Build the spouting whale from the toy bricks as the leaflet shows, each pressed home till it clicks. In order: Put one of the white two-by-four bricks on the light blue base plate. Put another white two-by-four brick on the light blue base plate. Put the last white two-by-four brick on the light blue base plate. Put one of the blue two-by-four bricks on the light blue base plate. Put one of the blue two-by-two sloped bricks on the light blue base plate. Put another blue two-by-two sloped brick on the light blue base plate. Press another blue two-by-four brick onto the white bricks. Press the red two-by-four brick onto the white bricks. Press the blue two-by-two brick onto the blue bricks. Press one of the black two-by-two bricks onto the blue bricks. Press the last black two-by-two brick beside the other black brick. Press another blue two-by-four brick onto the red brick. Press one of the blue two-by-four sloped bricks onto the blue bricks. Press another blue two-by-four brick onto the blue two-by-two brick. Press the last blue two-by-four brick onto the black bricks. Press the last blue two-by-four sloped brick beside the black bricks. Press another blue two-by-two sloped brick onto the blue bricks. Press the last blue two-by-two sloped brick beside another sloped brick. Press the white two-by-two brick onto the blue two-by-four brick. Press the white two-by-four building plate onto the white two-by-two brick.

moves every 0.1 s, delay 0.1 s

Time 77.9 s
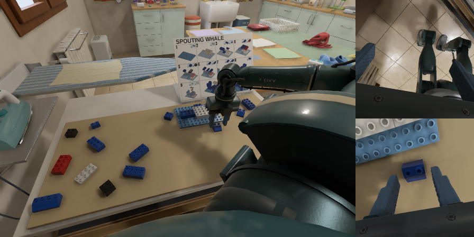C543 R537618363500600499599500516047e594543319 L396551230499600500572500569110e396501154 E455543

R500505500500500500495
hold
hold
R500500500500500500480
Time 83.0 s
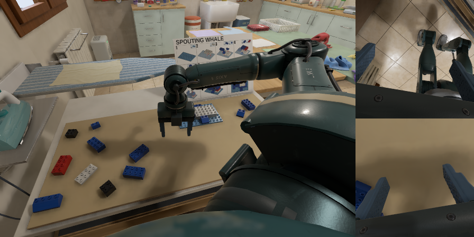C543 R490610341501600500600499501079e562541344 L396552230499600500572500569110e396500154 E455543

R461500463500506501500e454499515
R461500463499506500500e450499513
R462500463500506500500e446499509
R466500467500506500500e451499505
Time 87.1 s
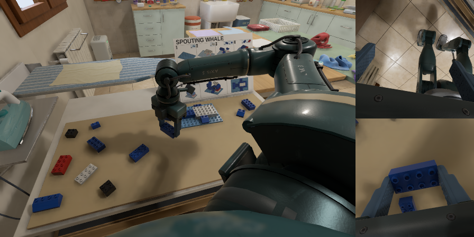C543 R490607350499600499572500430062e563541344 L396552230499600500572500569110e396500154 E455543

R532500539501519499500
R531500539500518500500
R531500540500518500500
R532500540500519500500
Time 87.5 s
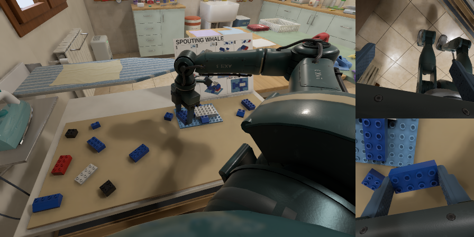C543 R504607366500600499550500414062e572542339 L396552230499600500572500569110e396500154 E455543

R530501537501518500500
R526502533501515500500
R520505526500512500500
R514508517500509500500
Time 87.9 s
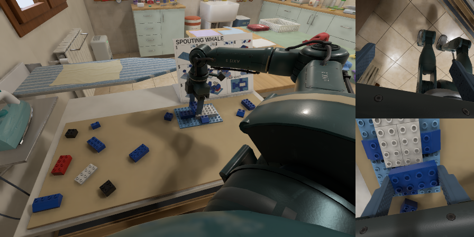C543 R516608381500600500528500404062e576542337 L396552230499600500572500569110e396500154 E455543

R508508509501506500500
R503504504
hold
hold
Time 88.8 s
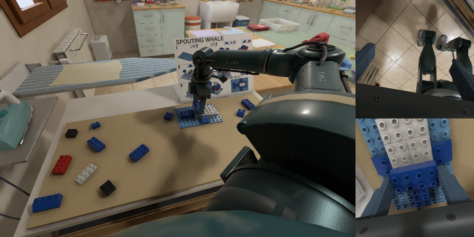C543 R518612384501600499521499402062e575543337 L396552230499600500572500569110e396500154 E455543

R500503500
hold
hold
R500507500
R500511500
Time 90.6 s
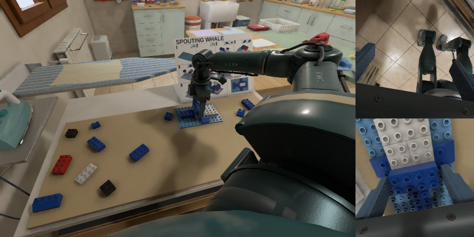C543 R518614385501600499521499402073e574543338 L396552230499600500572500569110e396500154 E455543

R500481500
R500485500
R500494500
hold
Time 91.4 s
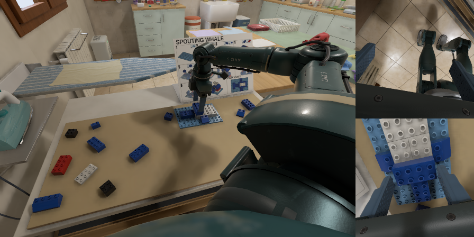C543 R518608385500600500521500402059e576542337 L396552230499600500572500569110e396500154 E455543

hold
hold
R500501500
R500506500
R500512500
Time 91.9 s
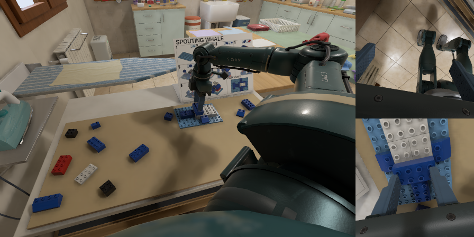C543 R518608385500600500521500402043e576542337 L396552230499600500572500569110e396500154 E455543

R500516500
R500520500
R500522500
hold
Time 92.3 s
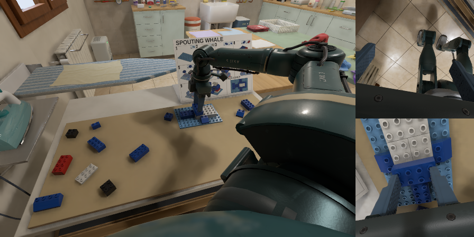C543 R518610386500600501521501402044e575543338 L396552230499600501572500569110e396501155 E455543

hold
hold
R500524500
R500526500
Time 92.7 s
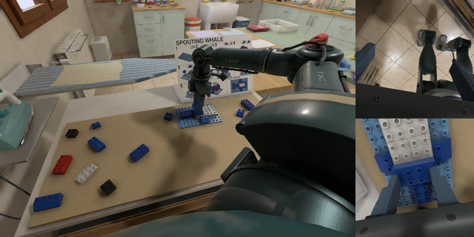C543 R518610386501600500521500402044e574543339 L396552230499600501572500569110e396501155 E455543

hold
Re500500501
hold
hold
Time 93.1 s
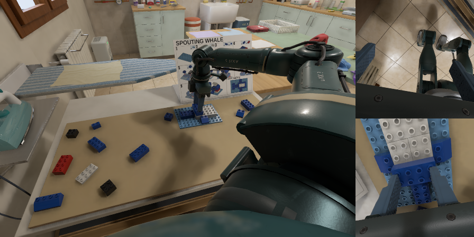C542 R518610386501600500521500402044e574543339 L396552230499600501572500569110e396501156 E455543

R500518500
R500509500
R500503500
R500497500500500501532
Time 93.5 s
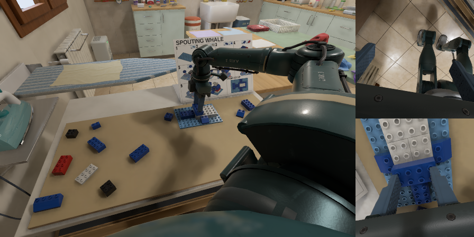C543 R518610385501600500521499402044e574542338 L396552230499600500572500569110e396501154 E455543

R500496500
hold
hold
R500500500
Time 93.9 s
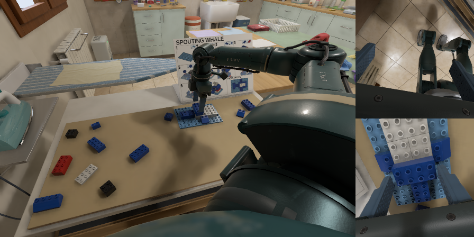C543 R518609385500600499521499402069e575542337 L396552230499600500572500569110e396501154 E455543

hold
R500501500
R499507500
R499513500500500500496
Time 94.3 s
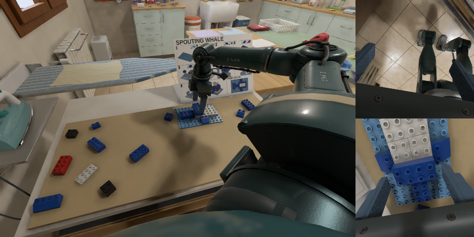C543 R518609385500600500521500402076e575542337 L396552230499600500572500569110e396501154 E455543

R499513500
R500509500
R500505500
hold
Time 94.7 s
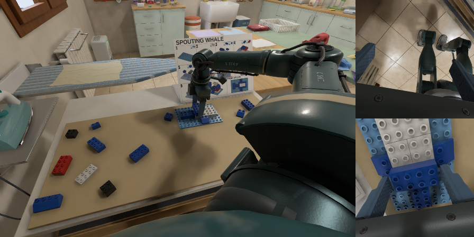C543 R518614384500600500521499402072e574543337 L396552230499600500572500569110e396501154 E455543

hold
R500500500500500500480
hold
hold
hold
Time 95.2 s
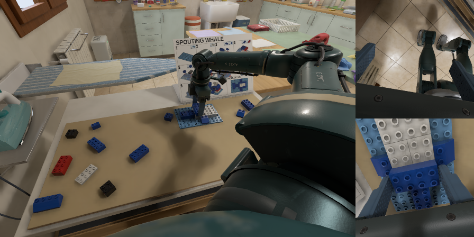C543 R518614385500600500521499402063e574543337 L396552230499600500572500569110e396501154 E455543

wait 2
R501501499
R502502499
hold
R500503500
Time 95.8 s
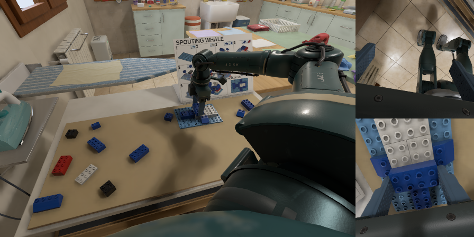C543 R518614384500600500521500402062e575543337 L396552230499600500572500569110e396501154 E455543

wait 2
R500506500
R500511500
R500516500
R500520500500500500500
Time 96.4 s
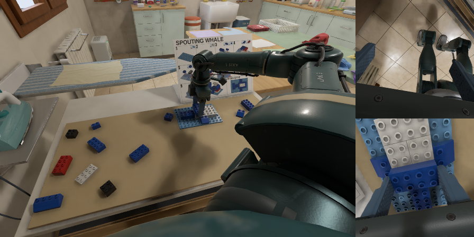C543 R518614385500600500521500402062e574543338 L396552230499600500572500569110e396501155 E455543

R500519500
hold
hold
R500510500
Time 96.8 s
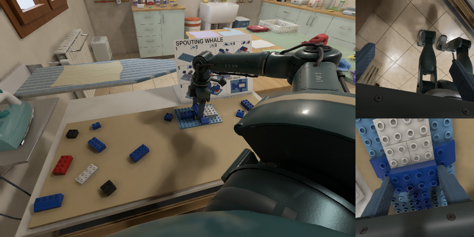C543 R518615385500600500521500402062e574544339 L396553230499600501572500569110e396501155 E455543

R500502500500500500511
R500501500
R500500500
hold
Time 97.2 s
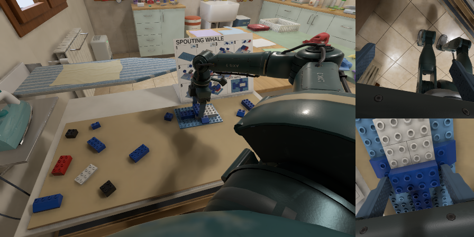C543 R518615384500600500521500402073e575543337 L396552230499600500572500569110e396501154 E455543

R500497500
R500490500
R503482501
R515480504500499500500
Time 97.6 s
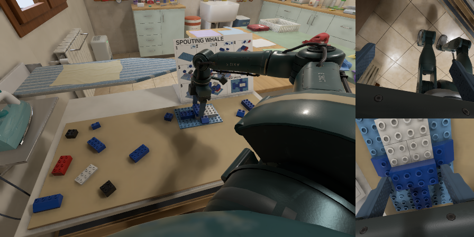C543 R519612384500600500521500402073e575543337 L396552230499600500572500569110e396501154 E455543

R531483508499498500506
R544490512499498500500
R549496514500498500500
R552499514500498500500
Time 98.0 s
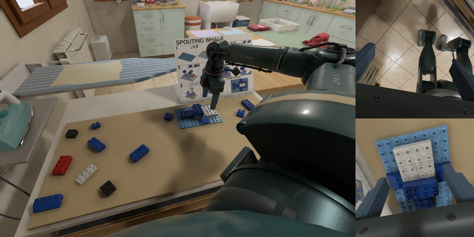C543 R535606389500600500523500403079e583542331 L396552230499600500572500569110e396501154 E455543

R552500514500498500500e515503487
R552501514500497499500e512504489
R552501514500497499500e509503491
R552500514500498500500e506500493
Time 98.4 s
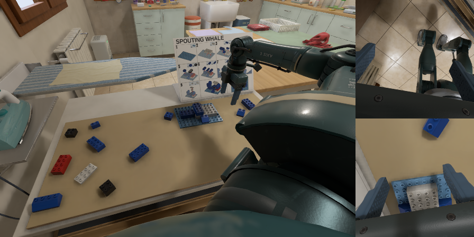C543 R554605394500600500527500404079e587542327 L396551230499600500572500569110e396500154 E455543

R551501514500498500500e504501496
R546502513501498499500
R539504511501498499500
R528506508
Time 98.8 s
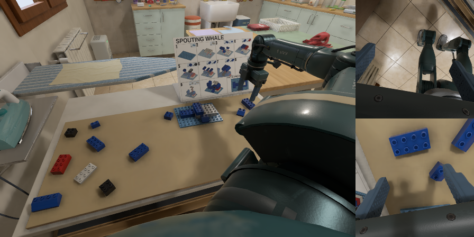C543 R575605399500600500530500404079e588542325 L396551230499600500572500569110e396500154 E455543

R518509505500499500500
R508507503
hold
R500500500
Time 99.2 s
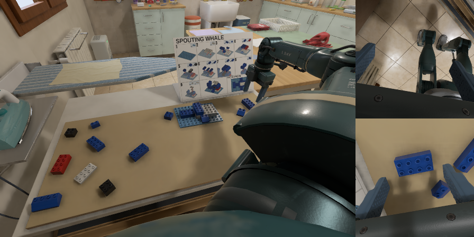C543 R581608401499600500531500405079e587542326 L396551230499600500572500569110e396500154 E455543

hold
R500502500500500500497
R500511500
R500521501
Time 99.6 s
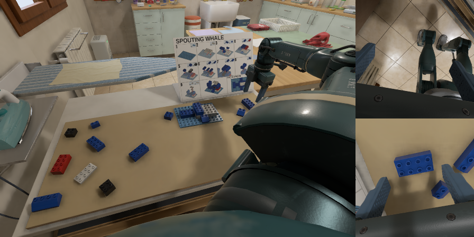C543 R581608401500600500531500405076e587542327 L396551230499600500572500569110e396500154 E455543

R500524501
R500520500500500499495
R500514500
R500510500
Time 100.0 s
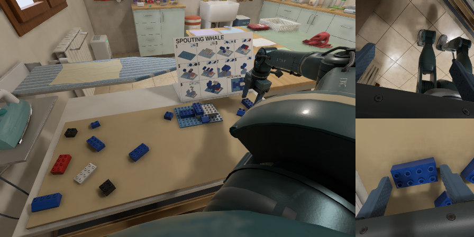C543 R582617401500600500531499405071e586543328 L396551230499600500572500569110e396500154 E455543

R500505500
hold
hold
R500500500501500500480
hold
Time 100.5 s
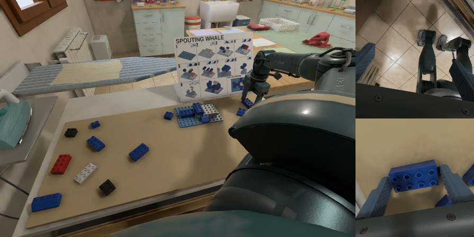C543 R581619401500600500531499405071e585543329 L396551230499600500572500569110e396500154 E455543

hold
hold
R500499500
R500491500
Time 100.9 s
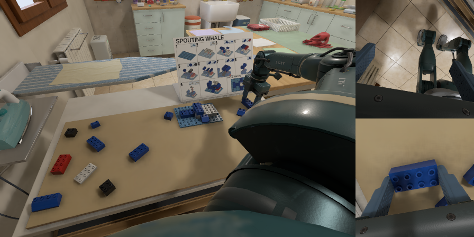C543 R581619401500600500531500405062e586543328 L396551230499600500572500569110e396500154 E455543

R499481500
R493472498499501501500
R484468495499502501500
R471473492500502500500
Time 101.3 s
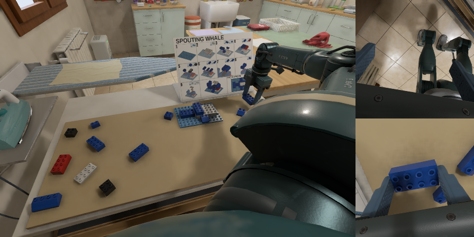C543 R579610400500600500530500405062e587542327 L396551230499600500572500569110e396500154 E455543

R460481488500502500500
R453489487499502500500
R451494487499502500500
R451498486500502500500
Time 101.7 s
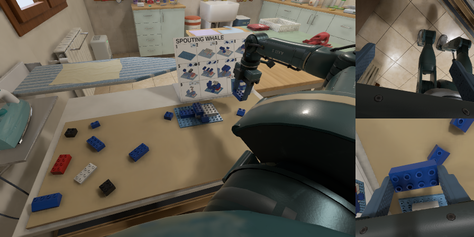C543 R563603396500600500527500404062e589541325 L396551230499600500572500569110e396500154 E455543

R451499486500502501500
R451499486500503501500
R452500486
R457502488499502500500
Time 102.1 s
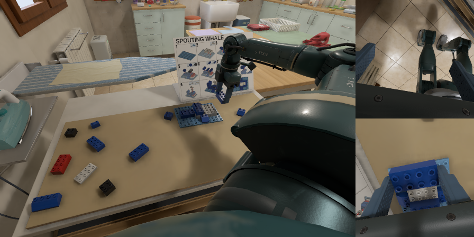C543 R542602390500600501523501403062e586542328 L396551230499600500572500569110e396500154 E455543

R463504490499502500500
R473506493
R483508495
R493506497
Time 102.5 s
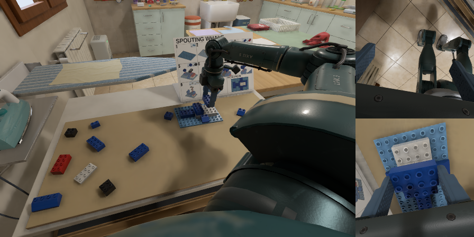C543 R528605387500600500521500402062e581543333 L396551230499600500572500569110e396500154 E455543

R498503499
hold
hold
R500507500
R499513501
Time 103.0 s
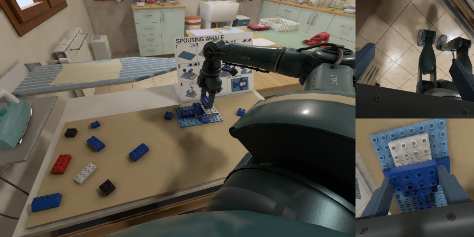C543 R527606386500600500521500402062e580543333 L396551230499600500572500569110e396500154 E455543

R498514501
R497511500
R498508499
R499506500
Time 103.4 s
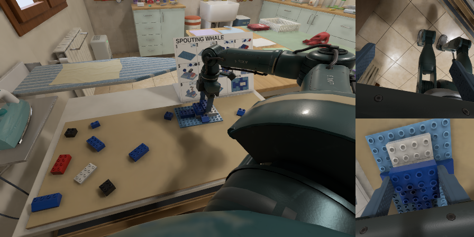C543 R526611386500600500521500402062e579544334 L396551230499600500572500569110e396500154 E455543

R500503500
hold
hold
R500506500
R500511500
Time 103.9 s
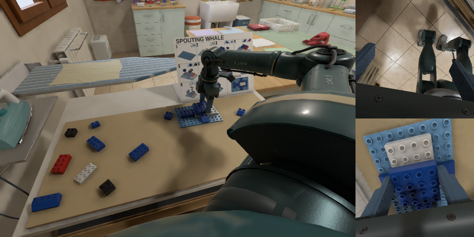C543 R526612386500600500522500402062e579544334 L396551230499600500572500569110e396500154 E455543

R500516500
R500520500
R500518500
hold
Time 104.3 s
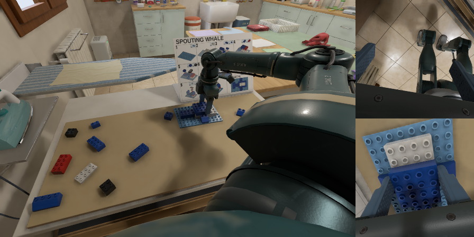C543 R526613387500600501522501402062e578544335 L396551230499600500572500569110e396500155 E455543

hold
R500510500
R500502500499501500511
R500501500
hold
